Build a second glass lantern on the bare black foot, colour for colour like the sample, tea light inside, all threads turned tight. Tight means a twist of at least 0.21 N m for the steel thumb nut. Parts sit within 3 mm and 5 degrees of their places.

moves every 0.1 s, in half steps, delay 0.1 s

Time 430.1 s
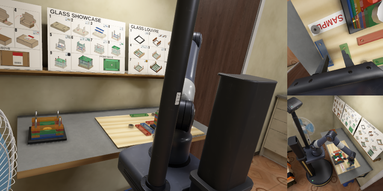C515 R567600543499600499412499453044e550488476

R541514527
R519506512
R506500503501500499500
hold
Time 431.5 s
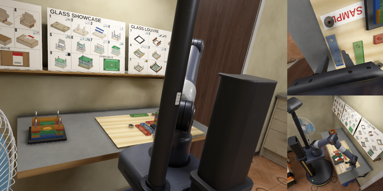C515 R574604547500600500414500450044e555494482

R498526496
R500516497
R500508500
hold
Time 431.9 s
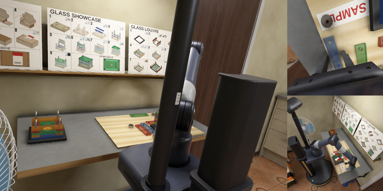C515 R574610547500600500414500450044e556497484

hold
R500498497500498500475
hold
hold
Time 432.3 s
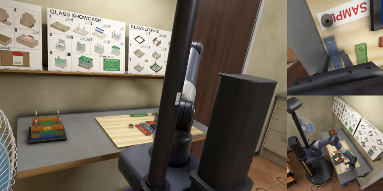C515 R574610547500600500414500449036e556497484

hold
hold
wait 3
R499480499
R499458499
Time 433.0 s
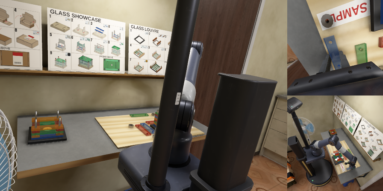C515 R574608547500600500414500449029e556496483

R491430495
R481412488
R464408477
R447418466
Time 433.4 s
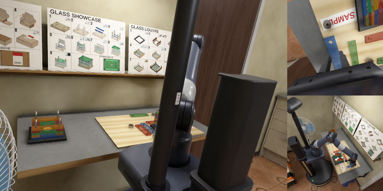C515 R569591545500600500414500449029e552487475

R434432460
R424442456499502501500
R418452453
R413458449
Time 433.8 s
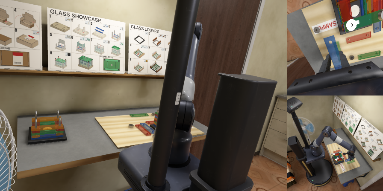C515 R553578536500600500414500450029e543476463

R412466448
R412472448
R409476448
R411480449501502501500
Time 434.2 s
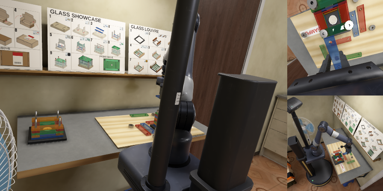C515 R534572524501600500414500450029e536470451

R409484448
R409486448499500501500
R409488448
R409490448
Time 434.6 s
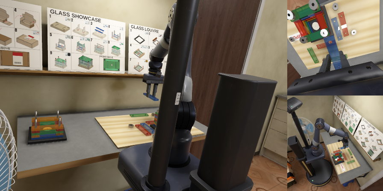C515 R516569515501600500413501450029e531467444

R408492446499502501500
R409494448
R409498448
R408498446
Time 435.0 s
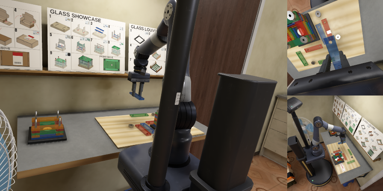C515 R496567503501600500413501451029e527466437

R406500448
R408500449
R408502449500502503500
R409504448
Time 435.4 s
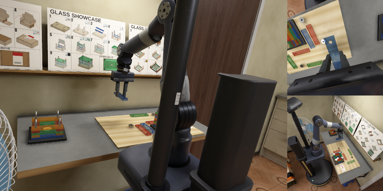C515 R473568490501600500412501452029e520466434

R409506448
R408508449
R409510448
R409510448
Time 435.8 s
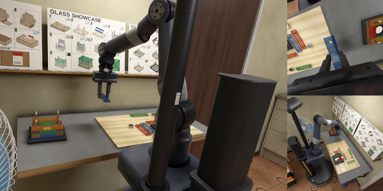C515 R452570479501600501412501452029e511468434

R411510449499502501500
R409512451
R409514451
R411516449
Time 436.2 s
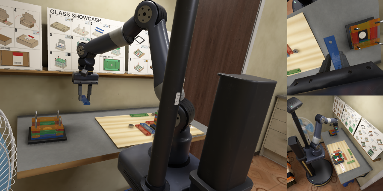C515 R434572469501600500412501453029e502472434

R411518449
R411520449
R413522449
R415524450
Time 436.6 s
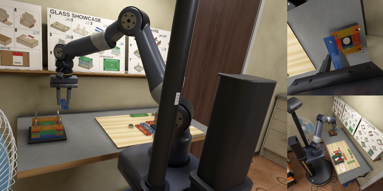C515 R414577458501600500412501453029e488479433

R416526452499502501500
R424526456
R441522464
R460516476
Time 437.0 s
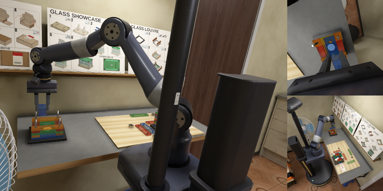C515 R395583447501600500411501454029e471492429

R481506488
hold
R503498500
hold
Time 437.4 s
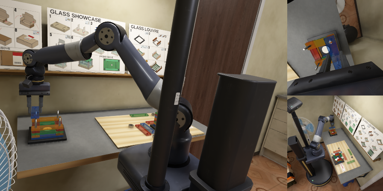C515 R392585446500600500411500454029e469494429

hold
hold
R504498501
R506496503
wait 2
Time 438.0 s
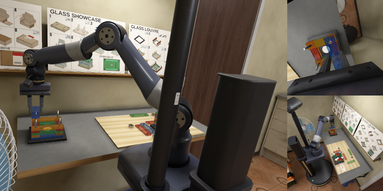C515 R393584446500600500411500454029e470494429

hold
R503504500
R504510498
R504512498
R501510499
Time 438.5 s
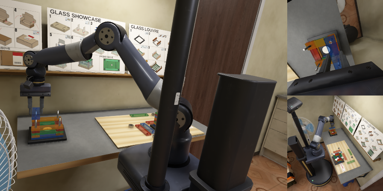C515 R393587446500600500411500454029e469494429

R500516500
R500526500
R503534500
R503536500
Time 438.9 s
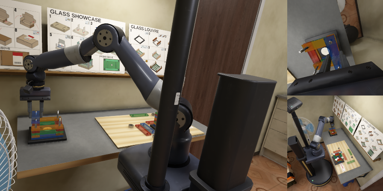C515 R393591446500600500411500454029e468496429

R503524500
R503512500501500501510
R503504500
hold
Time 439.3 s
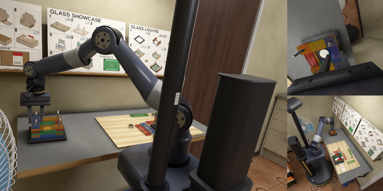C515 R393596446500600500411500454039e466498430

hold
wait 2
R504482501
R510466504
R533464514
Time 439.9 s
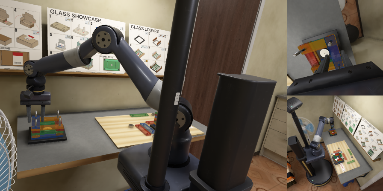C515 R393594446500600500411500454039e467497430

R559470528500500500474
R579478538500498500500
R588486544
R594494546
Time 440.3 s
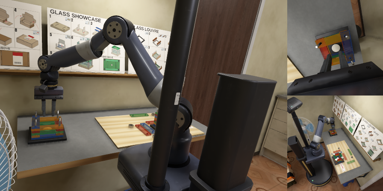C515 R409588454500600500412500453016e479485432

R593498544500498500500
R595500545
R594500546
R594504546500498497500
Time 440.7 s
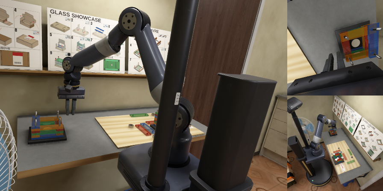C515 R427588462499600500412499452013e488479435

R595506548
R594506546501498499500
R594508546
R592510545500498500500
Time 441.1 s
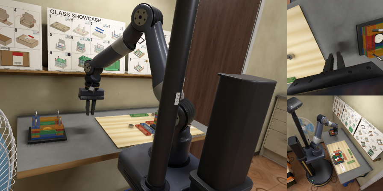C515 R450590474500600500413500450013e501473439

R594510546
R592510545501498499500
R592514545
R594516546
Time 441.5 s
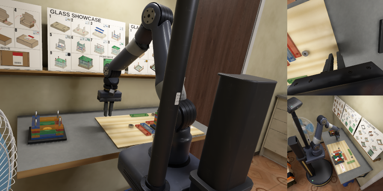C515 R470593484500600500414500449013e510471443

R591516547500498500500
R594518546
R592520545501498499500
R589522545
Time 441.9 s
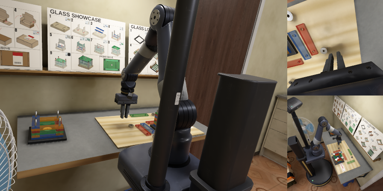C515 R490597493499600500415499448013e517471449

R589524545
R588526544501498499500
R582526541
R563522532
